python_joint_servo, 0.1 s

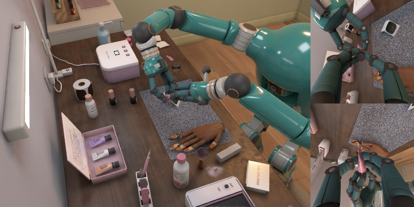R joints 141 76 -83 76 -48 81 23, 622 -173 159, 6 56 -82, -98 -13 -17, 7, tips 0 -16 145, 12 6 145, -12 11 145. L joints 123 44 -49 86 -85 60 -150, 610 -127 183, 21 -81 -55, -69 28 -67, 9, tips 0 13 145, 12 -13 146, -12 -14 146. Torso joints 212. Camera 1111 417 818, -44 -60 -67, -77 63 -5
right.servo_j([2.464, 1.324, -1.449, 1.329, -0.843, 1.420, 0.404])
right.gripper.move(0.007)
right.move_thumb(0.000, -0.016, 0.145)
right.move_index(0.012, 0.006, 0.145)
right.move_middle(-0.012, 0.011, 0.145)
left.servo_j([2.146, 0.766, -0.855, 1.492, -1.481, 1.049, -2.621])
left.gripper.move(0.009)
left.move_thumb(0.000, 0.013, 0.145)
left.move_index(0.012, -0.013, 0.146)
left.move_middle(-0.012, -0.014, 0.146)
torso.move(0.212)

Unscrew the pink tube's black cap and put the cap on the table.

right.servo_j([2.464, 1.331, -1.448, 1.346, -0.850, 1.400, 0.413])
right.gripper.move(0.000)
right.move_thumb(0.000, 0.006, 0.135)
right.move_index(0.012, -0.008, 0.139)
right.move_middle(-0.012, -0.003, 0.140)
left.servo_j([2.147, 0.768, -0.859, 1.494, -1.475, 1.041, -2.350])
left.gripper.move(0.000)
left.move_thumb(0.000, -0.004, 0.137)
left.move_index(0.012, 0.000, 0.141)
left.move_middle(-0.012, 0.001, 0.140)
